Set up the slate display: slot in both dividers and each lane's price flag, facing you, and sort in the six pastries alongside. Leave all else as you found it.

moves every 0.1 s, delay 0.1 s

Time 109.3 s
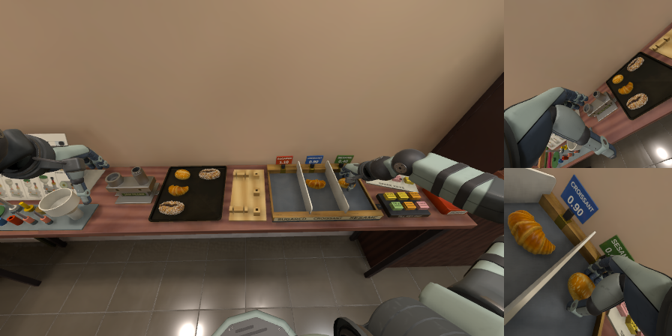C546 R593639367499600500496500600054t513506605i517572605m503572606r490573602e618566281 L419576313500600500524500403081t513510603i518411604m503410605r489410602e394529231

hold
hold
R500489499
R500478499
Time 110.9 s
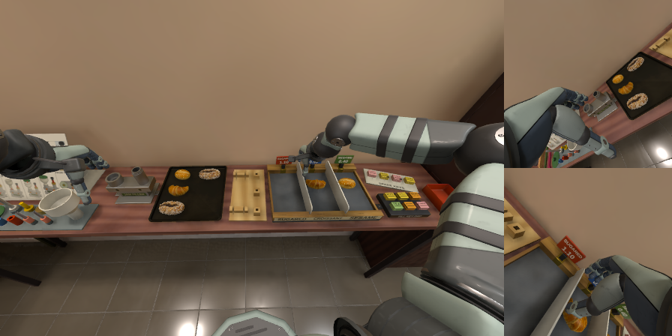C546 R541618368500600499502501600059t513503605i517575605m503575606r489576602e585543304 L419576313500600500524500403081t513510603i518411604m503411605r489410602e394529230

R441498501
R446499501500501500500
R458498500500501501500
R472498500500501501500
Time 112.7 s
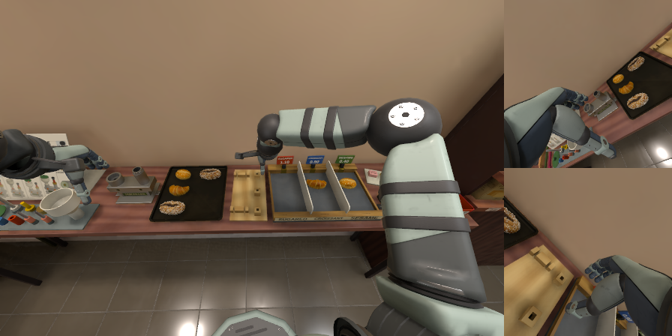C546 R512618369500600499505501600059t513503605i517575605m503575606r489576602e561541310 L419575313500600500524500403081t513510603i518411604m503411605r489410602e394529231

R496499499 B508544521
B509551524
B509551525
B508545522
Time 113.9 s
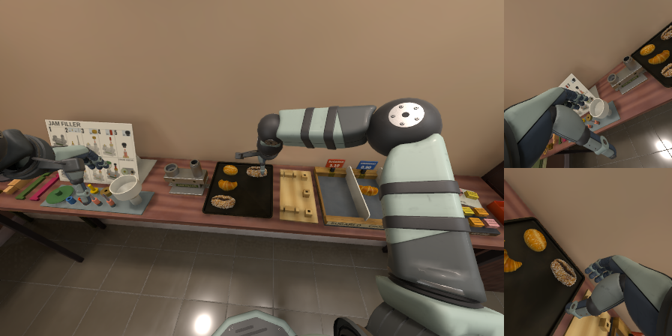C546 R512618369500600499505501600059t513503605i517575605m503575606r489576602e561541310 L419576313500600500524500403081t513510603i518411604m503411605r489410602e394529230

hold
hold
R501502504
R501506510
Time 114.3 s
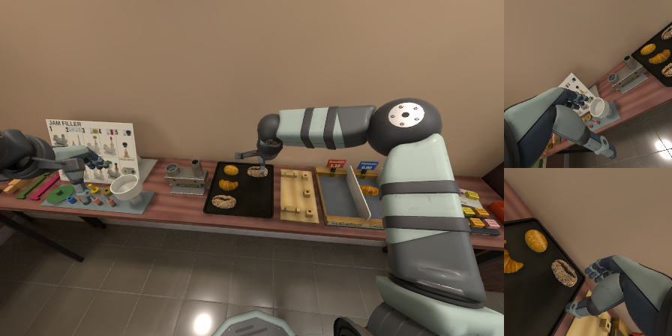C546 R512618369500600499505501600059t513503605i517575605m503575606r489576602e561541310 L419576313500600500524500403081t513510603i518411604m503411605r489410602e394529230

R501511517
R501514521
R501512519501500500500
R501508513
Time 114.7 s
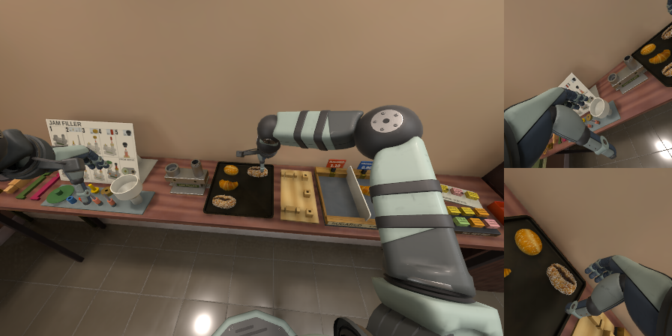C546 R512623377500600499505501600059t513503605i517575605m503575606r489576602e558545313 L419576313500600500524500403081t513510603i518411604m503411605r489410602e394529230

R501503506
hold
R501500499
hold
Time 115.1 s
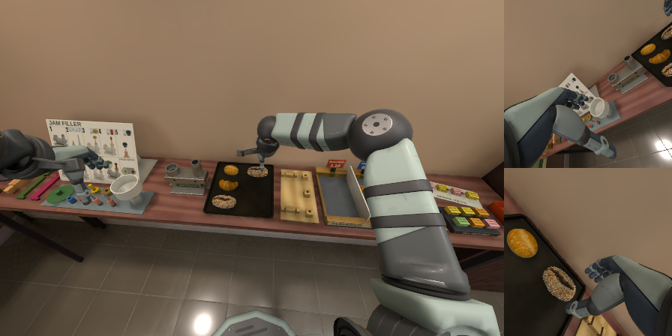C546 R512624379500600499505501600059t513503605i517575605m503575606r489576602e557547314 L419576313500600500524500403081t513510603i518411604m503411605r489410602e394529230

hold
hold
R497505501
R492513503
R489520504500499500500
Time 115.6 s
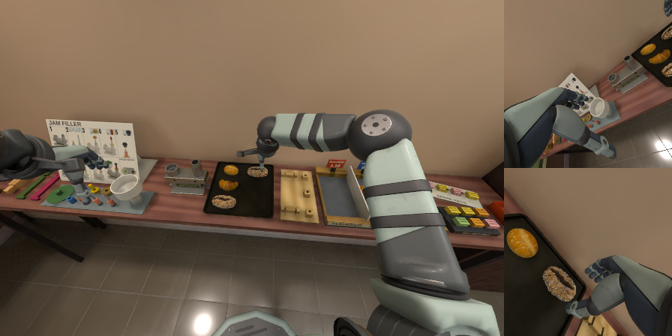C546 R511625380500600500505500600059t513503605i517575605m503575606r489576602e556548314 L419576313500600500524500403081t513510603i518411604m503411605r489410602e394529230

R489523504
R493523503
R497521501t500501500i500498500m500498500r500499500
R500516499t500504500i500495500m500495500r500495500
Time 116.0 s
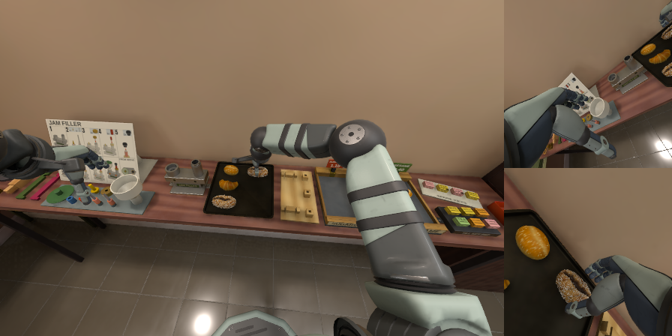C546 R507636382500600499504501600059t513503605i517575605m503575606r489576602e550556316 L419576313500600500524500403081t513510603i518411604m503411605r489410602e395529230

R501511499t500508500i500492500m500492500r500492500
R501506499t500510500i500490500m500490500r500490500
Rt500509500i500495500m500495500r500495500
Rt500503500i500495500m500495500r500495500
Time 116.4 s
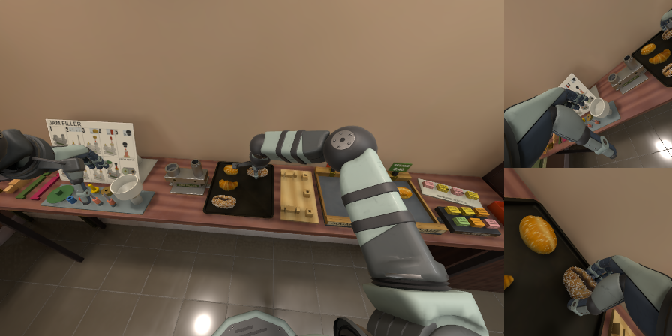C546 R507640382500600499504501600045t513510605i517567605m503568606r490568602e549558317 L419576313500600500524500403081t513510603i518411604m503411605r489410602e394529230

R501499499t500503500
Rt500501500i500499500m500499500r500496500
Rt500503499i500498499m500498499r500493500
Rt500504499
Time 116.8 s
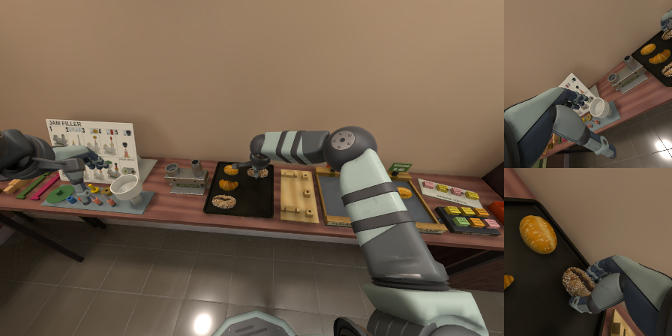C546 R507640382500600499504501600038t513513605i517563605m503564606r490564602e550558317 L419576313500600500524500403081t513510603i518411604m503411605r489410602e394529230

R501498499i500498500
R501493499
R501487499m500499500
R504479499r500498500
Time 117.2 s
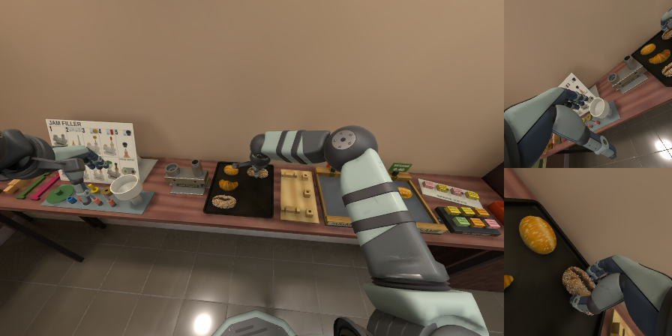C546 R507640382500600499504501600035t513515604i517563605m503562605r489559603e550557317 L419576313500600500524500403081t513510603i518411604m503411605r489410602e395529230

R507474499i500498500
R508475498m500499500
R507480498t500503500
R505489499m500499500r500498499e504497499
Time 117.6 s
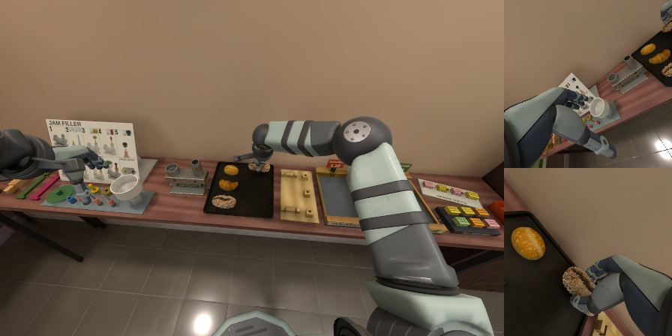C546 R509630381500600500504500600034t513515604i517562605m503561605r489558603e553551315 L419576313500600500524500403081t513510603i518411604m503410605r489410602e394529230

Rt499502500e501503501
hold
R500499499
hold
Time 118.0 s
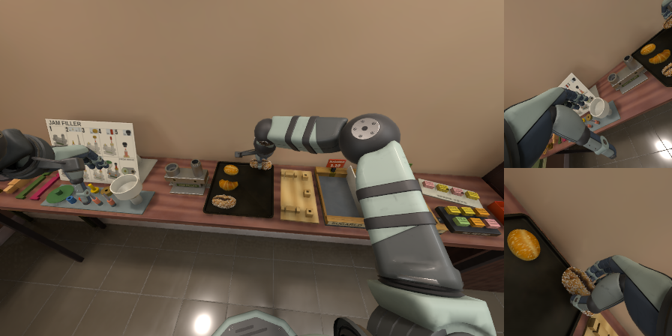C546 R510627381500600499504501600033t513516604i517561605m503561605r489557602e554550315 L419575313500600500524500403081t513510603i518411604m503410605r489410602e395529230

Rt500501500
hold
Rr500499500
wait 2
R509499495
R519499491
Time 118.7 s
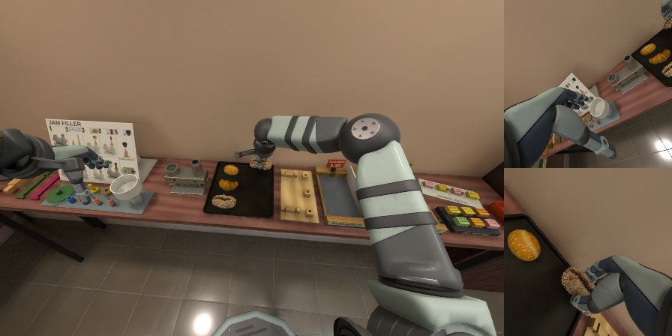C546 R510627381500600499504501600033t513515604i517561605m503561605r489556602e554550315 L419575313500600500524500403081t513510603i518411604m503410605r489410602e395529230

R534498486
R545498481500501500500
R552499478
R555499477500501500500
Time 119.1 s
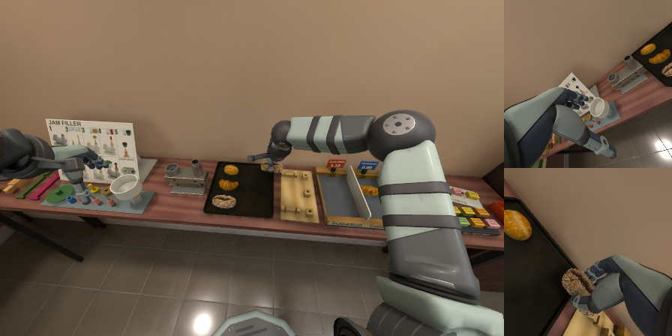C546 R523627376500600500504500600033t513515604i517561605m503561605r489556602e567547312 L419575313500600500524500403081t513510603i518411604m503411605r489410602e395529230

R555499477e554502479
R555498477499501500500
R556498479
R557499482500501500500
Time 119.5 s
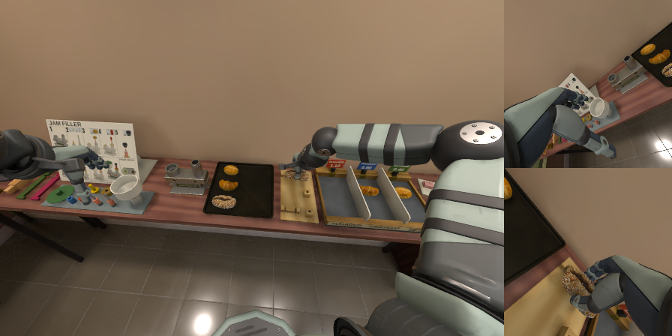C546 R549627366500600499506501600033t513515604i517561605m503561605r489556602e596548299 L419576313500600500524500403081t513510603i518411604m503410605r489410602e394530230

R558499486
R557501489500501499500
R547508493e528525475
R535515497500501500500e519524483
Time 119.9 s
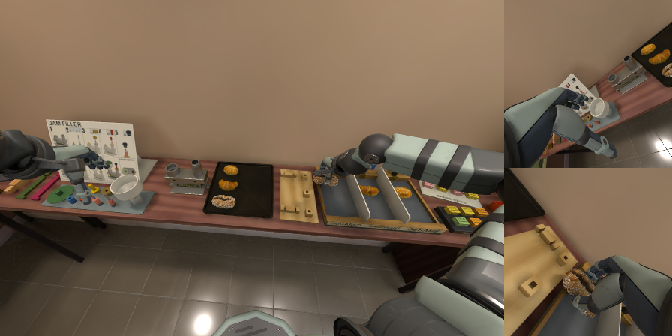C546 R571627361500600500506500600033t513515604i517561605m503561605r489556602e611554288 L419576313500600500524500403081t513510603i518411604m503410605r489410602e394530231

R520520499e509517493
R507521499
R501518498
R500512498t500501500
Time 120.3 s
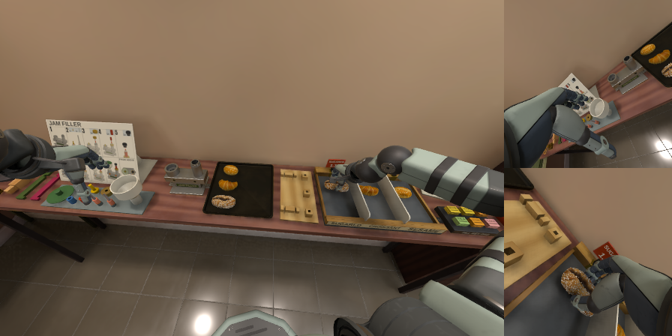C546 R580635360499600499507501600033t513515604i517561605m503561605r489556602e616562283 L419576313500600500524500403081t513510603i518411604m503411605r489410602e394529231

R500506499t500498500i500503500m500503500r500503501
Rt500494500i500508500m500509500r500511501
R499499499t500491500i500511500m500512500r500516500
Rt500492500i500509500
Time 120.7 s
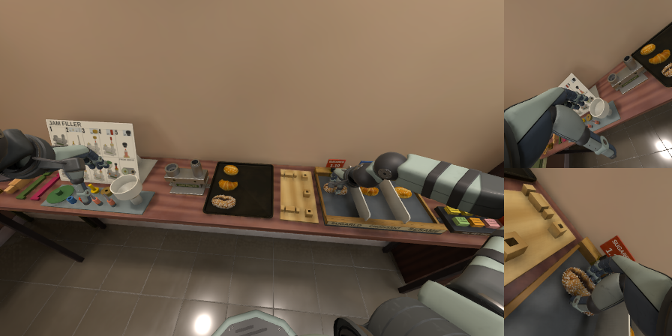C546 R581639360499600500507500600038t513513604i517564605m503564605r489560603e616563284 L419576313500600500524500403081t513510603i518411604m503411605r489410602e394529231

Rm500505500r500508499
hold
hold
hold
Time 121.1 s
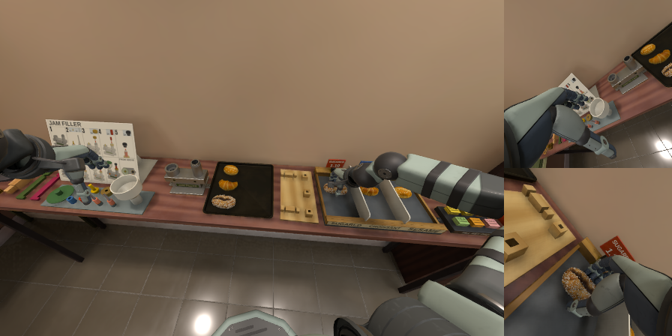C546 R581639360499600500507500600055t513505605i517573605m503573605r489574602e616563284 L419576313500600500524500403081t513510603i518411604m503410605r489410602e394529231

hold
hold
hold
R499499500
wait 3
R500490499
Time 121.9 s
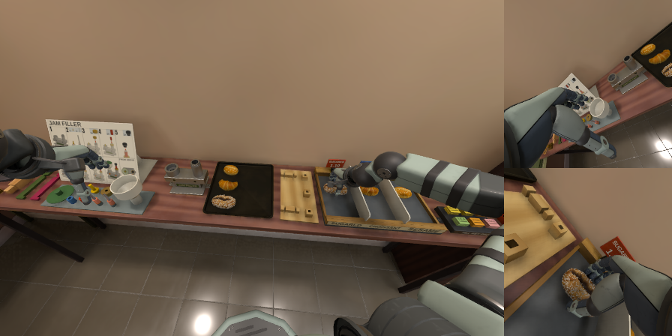C546 R580639361499600500507500600055t513505605i517573605m503573605r489574602e616563284 L419576313500600500524500403081t513510603i518411604m503410605r489410602e394529231

R500480499
R498470499
R494465498t500499500i500502500m500501500r500501500
R477471495t500498500i500503500m500503500r500502500
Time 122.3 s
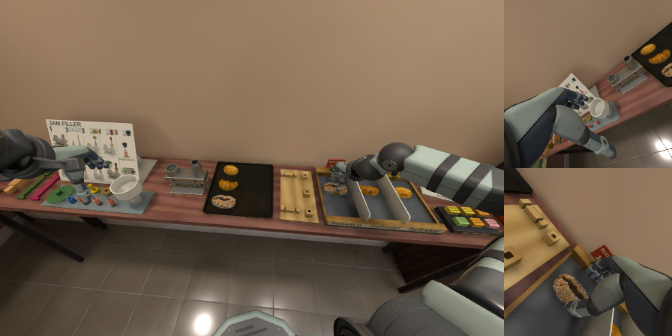C546 R580630361499600500507500600055t513505605i517573605m503573605r489574602e616561283 L419576313500600500524500403081t513510603i518411604m503410605r489410602e394529231

R459481492500501499500
R448491490i500501500
R443497490500501500500
R443500489e460480530
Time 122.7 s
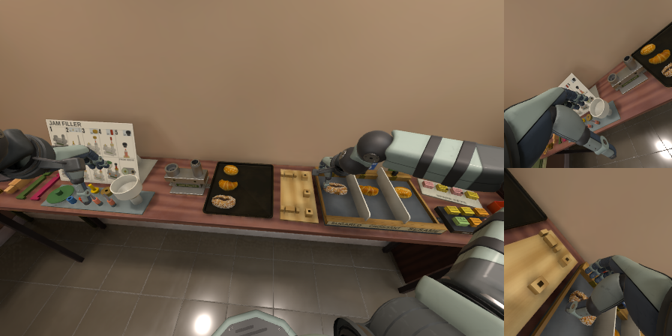C546 R563623357501600500508500600060t513504605i517576605m503576605r489576602e608550289 L419576313500600500524500403081t513510603i518411604m503410605r489410602e394529231

R443501489500501501500
R444501488
R444500488500501501500
R443501489
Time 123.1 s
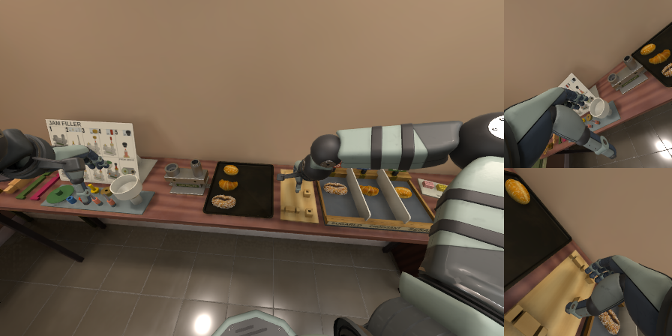C546 R539623352501600500510500600060t513503605i517576605m503576605r489576602e589541301 L419576313500600500524500403081t513510603i518411604m503411605r489410602e394529230

R443501489500501500500
R444500489499501500500e442497513
R444500489e443501509
R445501489500501500500e444502504
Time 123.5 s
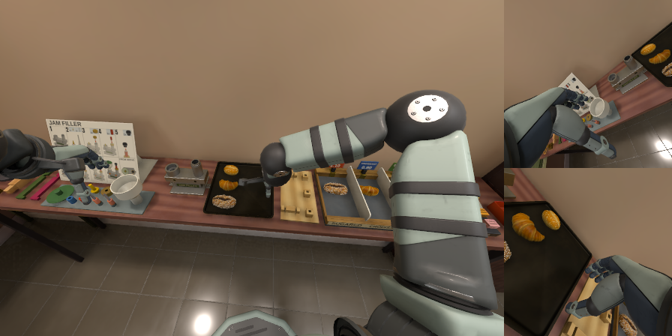C546 R514624348501600499512501599060t513503605i517576605m503576605r489576602e564537308 L419576313500600500524500403081t513510603i518411604m503410605r489410602e395529230

R445500489500502500500e443504500
R447500490e445502493
R451500491e448500488
R462500492e461502489
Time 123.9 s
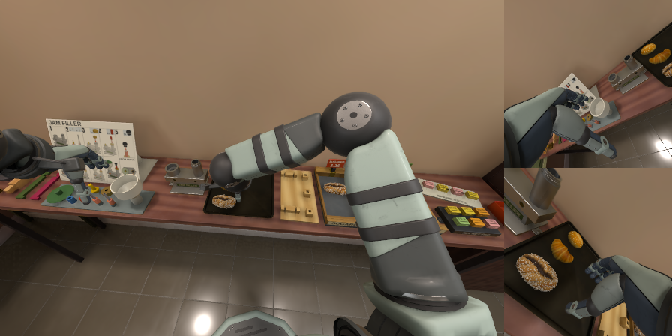C546 R491624344501600499514501599060t513503605i517576605m503576605r489576602e540538307 L419576313500600500524500403081t513510603i518411604m503411605r489410602e395529230

R476500494
R490500498500501501500
R498499499
hold
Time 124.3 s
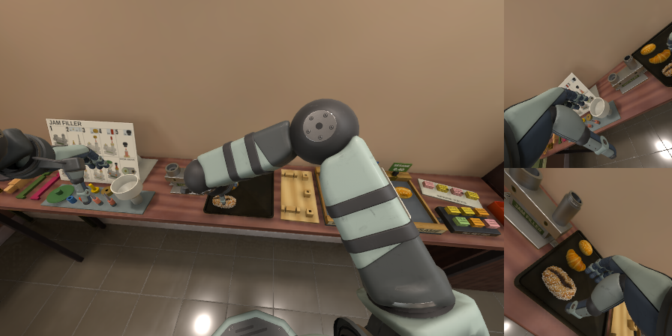C546 R482624342501600499515501599060t513503605i517576605m503576605r489576602e528538304 L419576313500600500524500403081t513510603i518411604m503411605r489410602e395529231

hold
hold
hold
R502500500
R503500501
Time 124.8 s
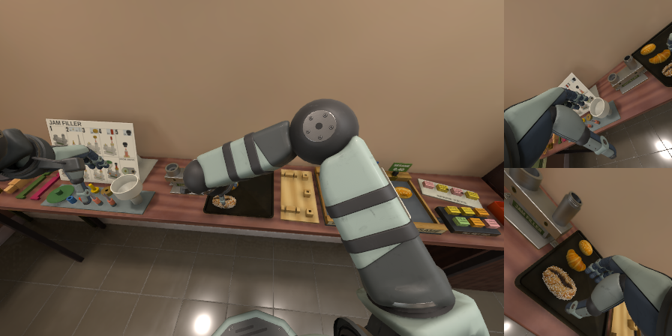C546 R481624342501600499515501599060t513503605i517576605m503576605r489576602e528538304 L419576313500600500524500403081t513510603i518411604m503411605r489410602e395529231

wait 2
R501499499
hold
R499502500
R495509502501499500500
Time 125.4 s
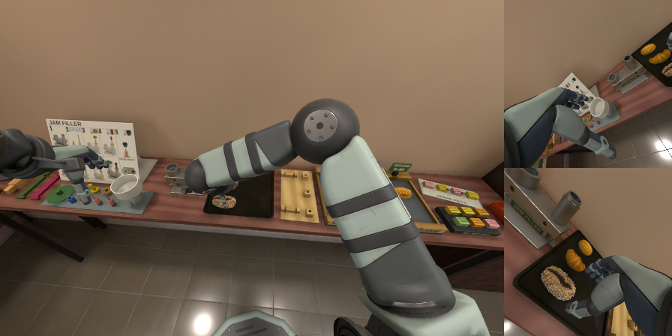C546 R482624342501600499515501599060t513503605i517576605m503576605r489576602e528538304 L419576313500600500524500403081t513510603i518411604m503410605r489410602e395529231

R491516504
R489522505500498500500
R491524505
R495523502
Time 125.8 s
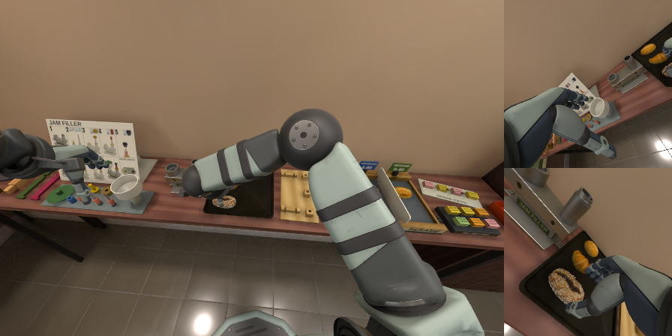C546 R478631344501600499513500599060t513503605i517576605m503576605r489576602e524543305 L419576313500600500524500403081t513510603i518411604m503411605r489410602e395529231

R499519500501500500500t500503500i500497500m500496500r500496500
R501514499t500507500i500494500m500493500r500493500
R501508499t500510500i500491500m500490500r500490500
R501503500t500510500i500490500r500495500
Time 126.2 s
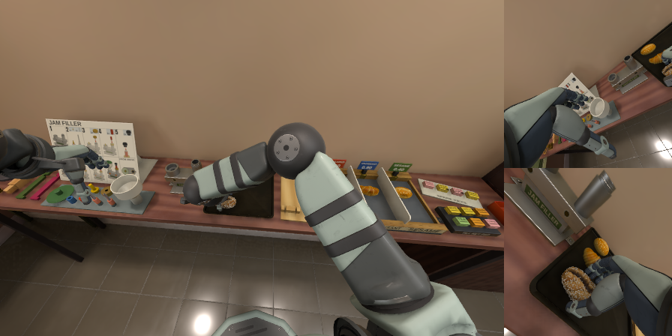C546 R477639345501600500512500599054t513506605i517573605m503573605r489572602e521549306 L419576313500600500524500403081t513510603i518411604m503411605r489410602e395529230

Rt500502500i500499500m500499500r500495500
Ri500499500m500499500r500499500
Rt500502500i500497500m500496500r500497500
Rt500501500i500498500m500499500r500496500
